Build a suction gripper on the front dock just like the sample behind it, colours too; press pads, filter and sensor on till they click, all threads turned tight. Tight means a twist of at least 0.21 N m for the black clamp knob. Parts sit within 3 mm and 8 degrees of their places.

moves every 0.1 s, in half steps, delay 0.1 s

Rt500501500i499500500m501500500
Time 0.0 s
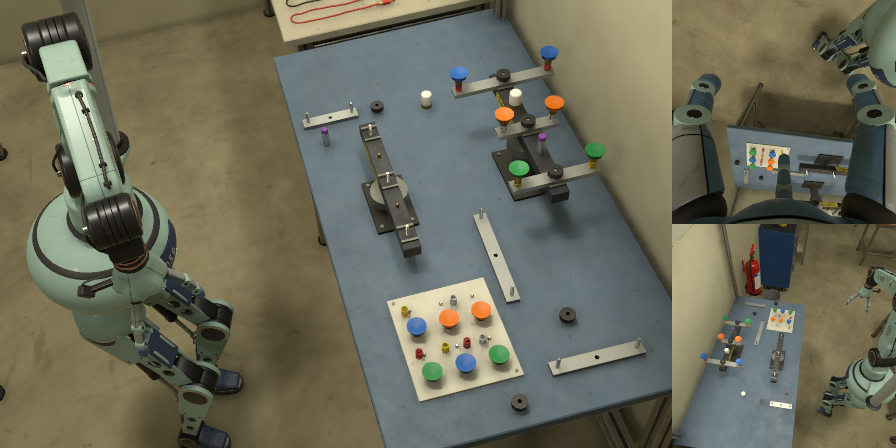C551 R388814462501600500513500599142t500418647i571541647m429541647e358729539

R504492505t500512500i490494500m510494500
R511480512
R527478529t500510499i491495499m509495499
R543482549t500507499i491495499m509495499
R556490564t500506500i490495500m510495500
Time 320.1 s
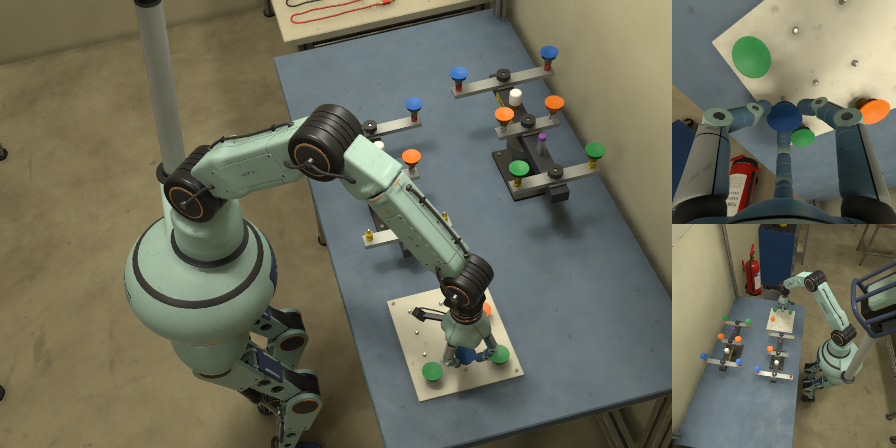C551 R526877470501600500571499571036t500475646i523513646m477513646e469763505

R469414568501474503500
R459422590501472503500
R451438602501472503500
R447452609502472501500
R447462613502472501500
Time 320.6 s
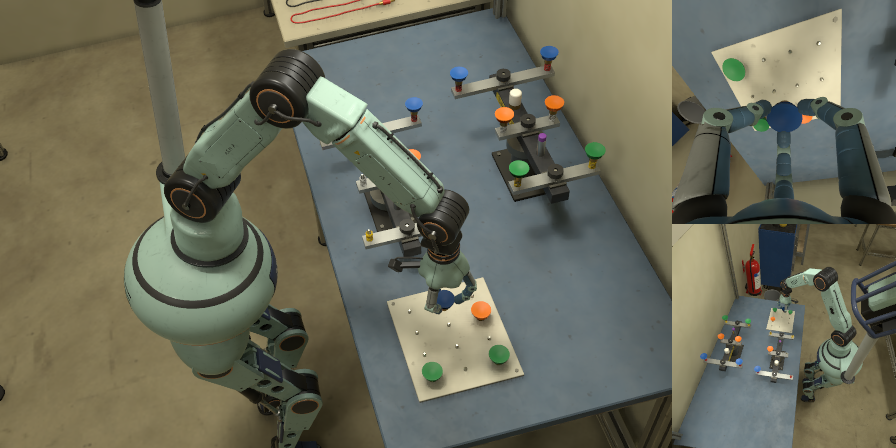C551 R516857491501600500551500586036t500475646i523513646m477513646e455745520

R447468616502472501500
R446474617501472503500
R444480616501472503500
R444486616502472501500
R446488617503472502500
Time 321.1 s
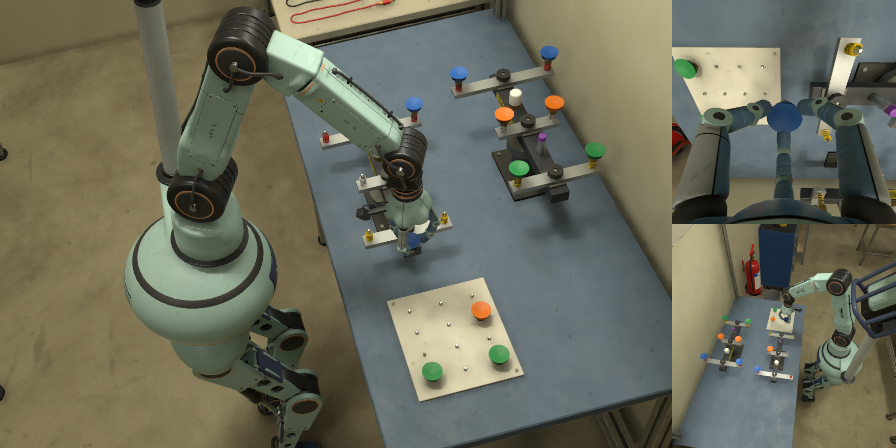C551 R501850522501600499527501596036t500475646i523513646m477513646e438733535

R446490617503472502500
R445494619502472501500
R443496618502472501500
R445496619503474502500
R444498621503474502500
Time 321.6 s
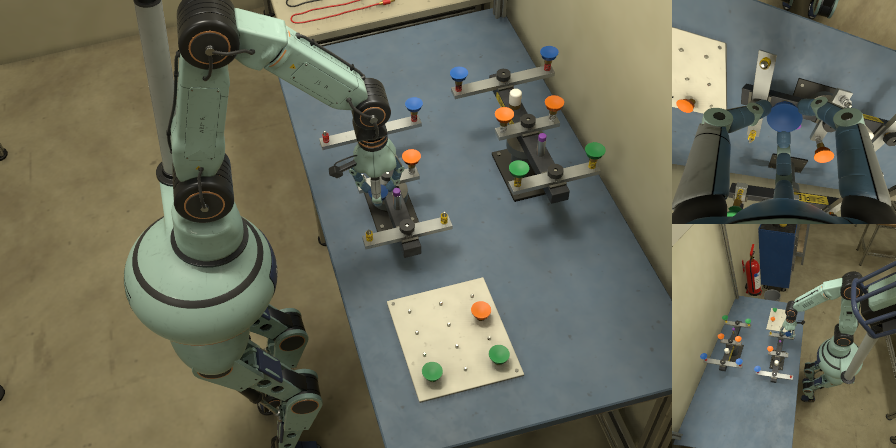C551 R486848554501600499501501600036t500475646i523513646m477513646e423728542

R445500619502472501500
R443502618502472501500
R445500619503472502500
R444500621503472502500
R443502623503472502500
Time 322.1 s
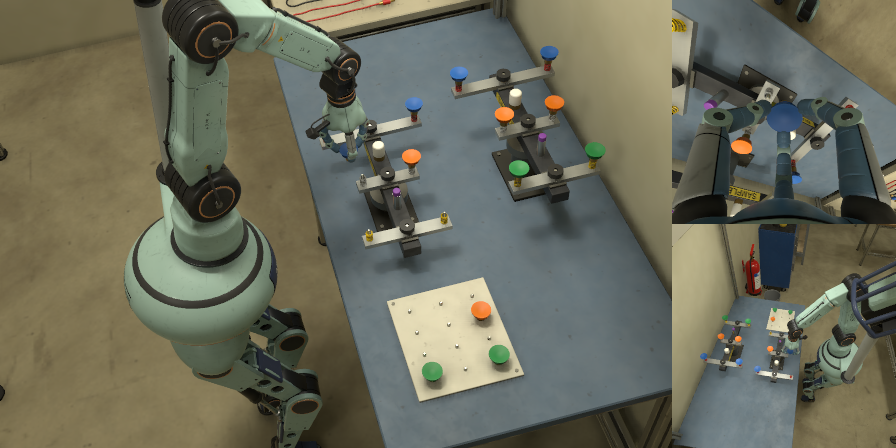C551 R470848585501600499475501597036t500475646i523513646m477513646e420728545

R443502618503472502500
R448508607503474502500
R459520586503478502500
R474526555503486502500
R489526524
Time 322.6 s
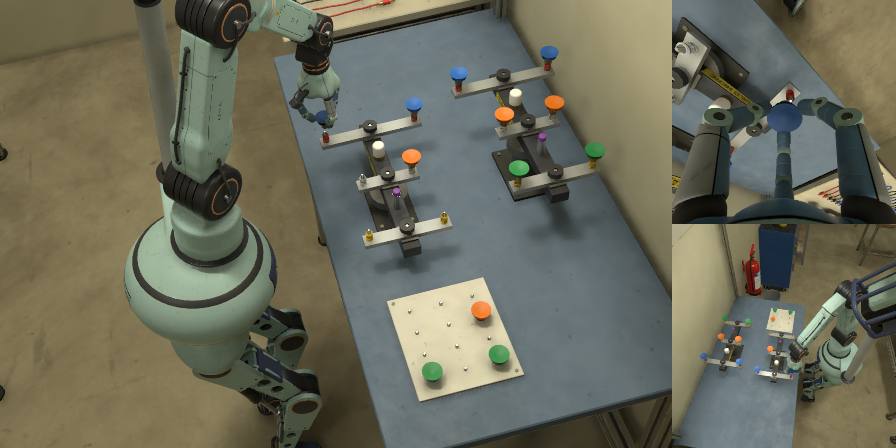C551 R458850612500600500454500589036t500475646i523513646m477513646e424730556

R498518506502498501500
R500508500
hold
Ri485491493m516493493
hold
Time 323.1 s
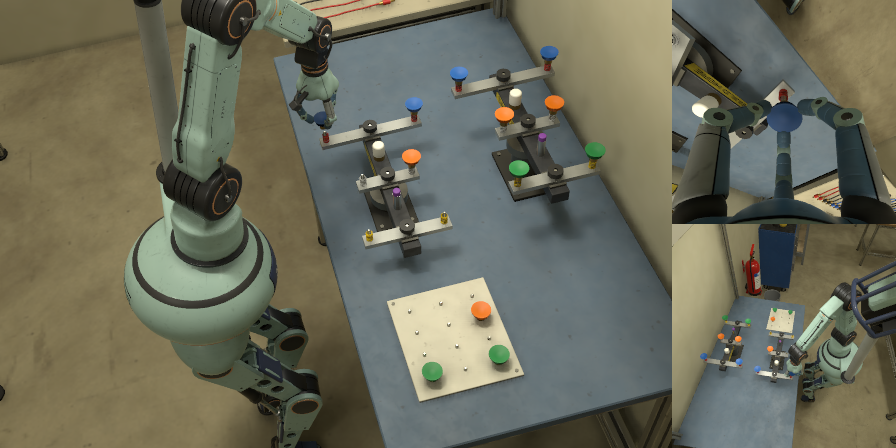C551 R457853614500600500452500588036t500475646i523513646m477513646e426731559

hold
R500502500
R501506498501500498500
R503510499
R501510498
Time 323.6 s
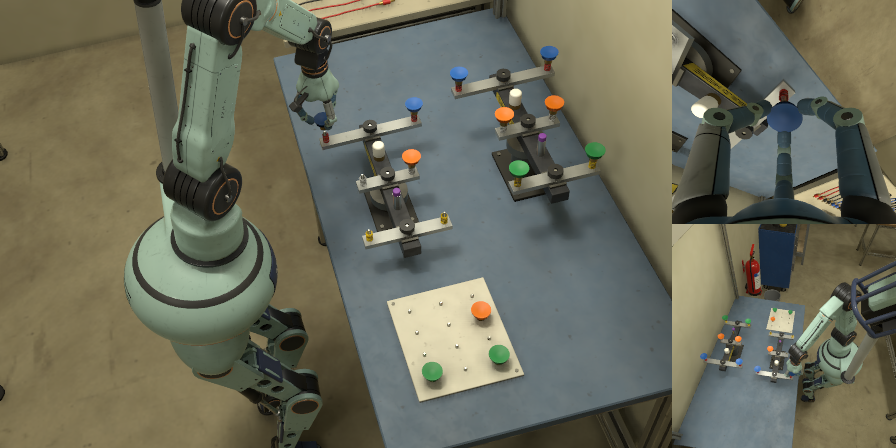C551 R457854613500600501453499588036t500475646i523512646m477513646e426731560

R500510500
R500510500
R500510500
R500510500
R500512500
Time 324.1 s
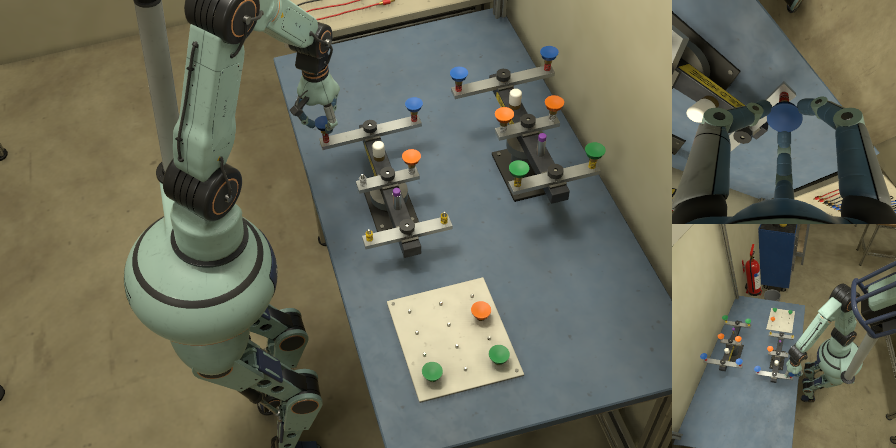C551 R457857613500600501453499588036t500475646i523512646m477513646e427732561

R500512500
R500508500
Ri484493493m515491493
R500500500
hold
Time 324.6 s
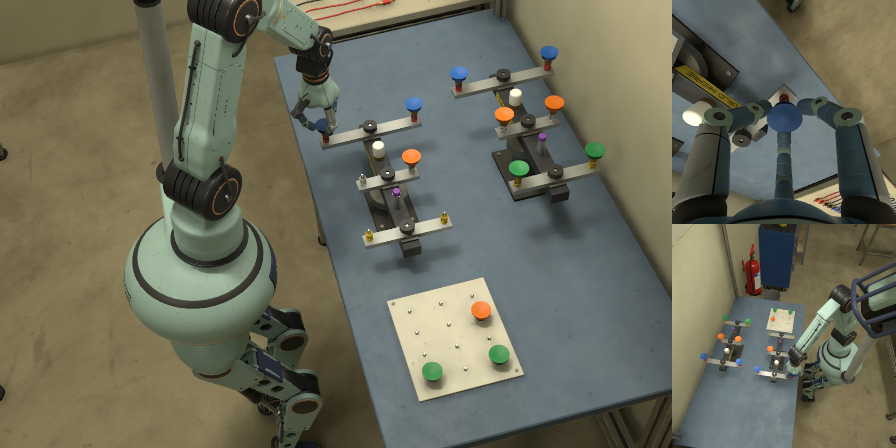C551 R457859613500600501453499588035t500475646i523513646m477513646e428733562

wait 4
Rt500507497i491495496m510495496
Rt500501500i498499500m502499500
Rt500498500i501501500m499501500
Rt500496500i503502500m497502500
Rt500496500i503502500m497502500
hold
Rt500498500
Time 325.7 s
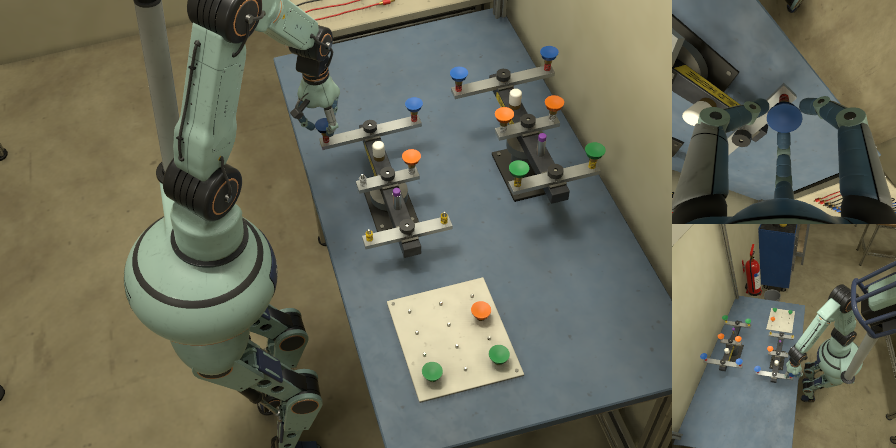C551 R457859613500600501453499588043t500471647i525515647m474515647e428733562

Rt500498500
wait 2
R500494500i501500500
R499480502
R499476502498500499500
R499486502
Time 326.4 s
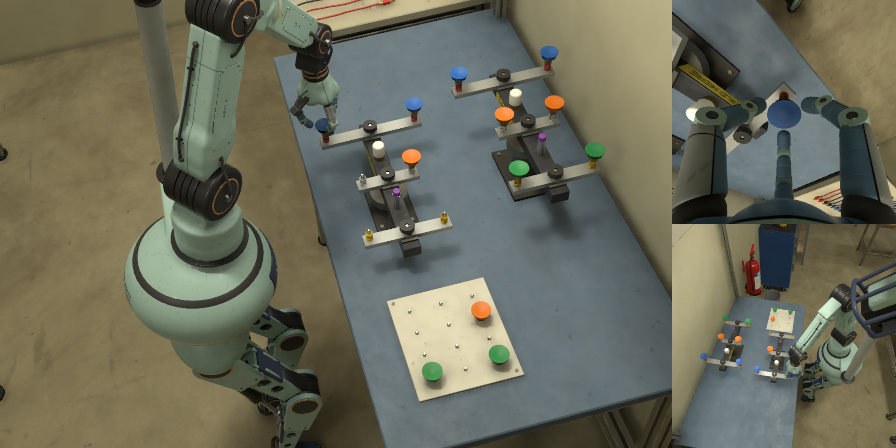C551 R457856614501600501453499588046t500469647i527515647m473515647e427732561

hold
R502500501
hold
Rt500510500i491495500m509495500
R498500499502500501500t500505499i494497498m506497498
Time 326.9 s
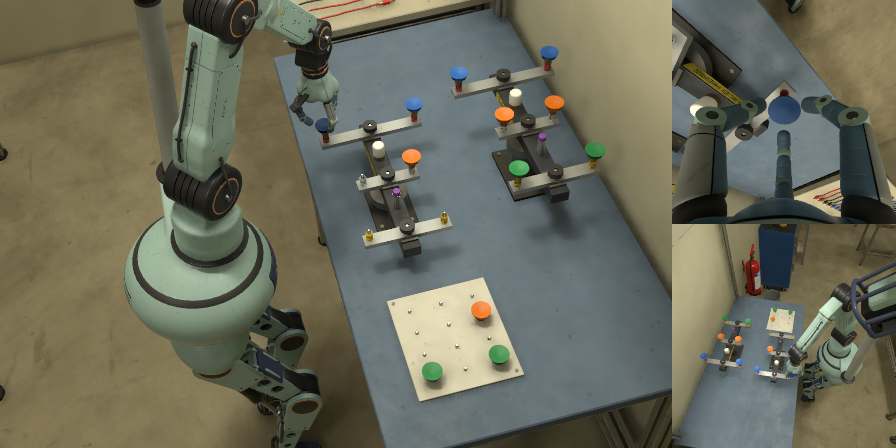C551 R457855614501600500453500588046t500469647i527515647m473515647e426732561

Rt500502500i498499500m502499500
Rt500505500i496498500m504498500
R502502501t500504501i497499501m503499501
R502504501t500505500i496498500m504498500
R500506500t500504498i495497498m505497498
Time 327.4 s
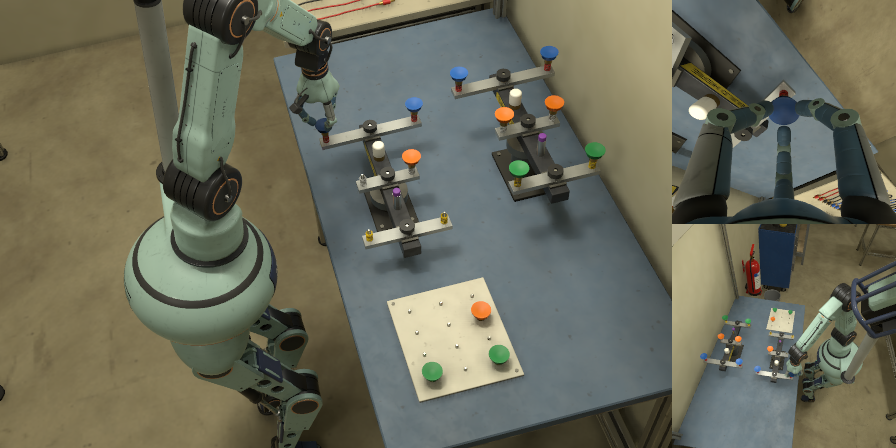C551 R457855614500600501453499588029t500478647i520512647m480511647e426732560

R500508500t500514494i483490492m517490492
R500510500t500512495i484491492m515491492
R501512498t500513495m516491492
R501516498t500514494i482490491m517490491
R500518500i481489490m518489490
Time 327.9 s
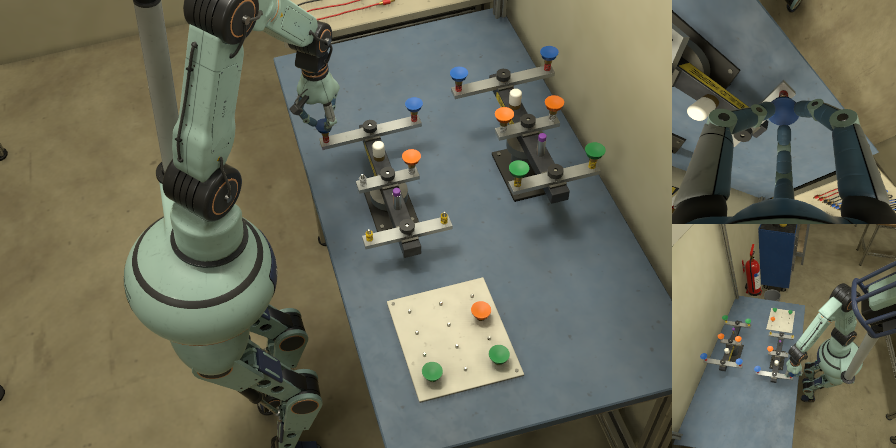C551 R457856614500600501453499588027t500480646i519511646m482511646e427732561

R500518500t500515493i480488489m519488489
R502500501t500516493i479488489m520488489
Rt500517492i478487488m521487488
Ri477487487m522487487
Rt500518491i476486486m523487486
Rt500519490i475486485m524486485
